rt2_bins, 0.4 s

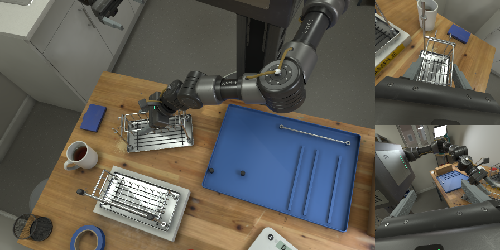R 343 -292 307, 4 100 -7, 100 -4 -3, 110. L 608 -127 122, 41 -62 -67, -83 -55 0, 67. Camera 844 344 1028, -29 -32 -90, -50 86 -15

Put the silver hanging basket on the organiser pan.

0 128 128 128 128 128 128 0 128 128 114 128 128 128 122
